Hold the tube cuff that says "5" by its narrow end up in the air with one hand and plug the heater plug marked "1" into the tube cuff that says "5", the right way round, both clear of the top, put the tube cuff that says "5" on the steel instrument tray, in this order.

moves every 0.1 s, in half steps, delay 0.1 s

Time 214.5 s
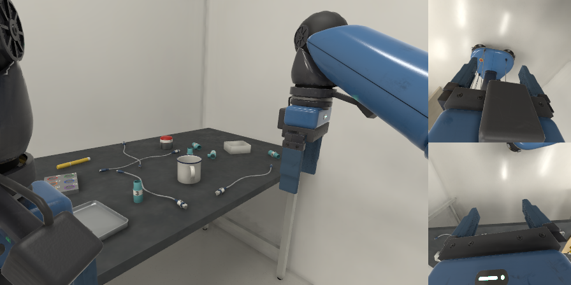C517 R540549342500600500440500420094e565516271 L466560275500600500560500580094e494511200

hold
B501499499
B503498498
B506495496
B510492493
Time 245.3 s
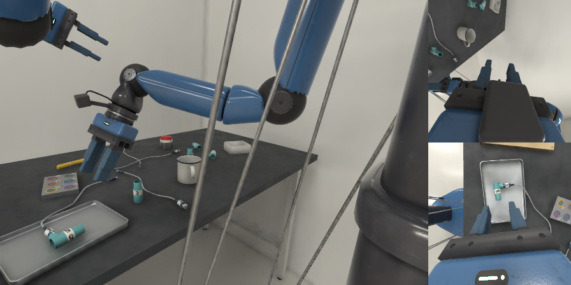C517 R435562364465588467415485551040e534516365 L424494415576546546541411520036e431488331

done
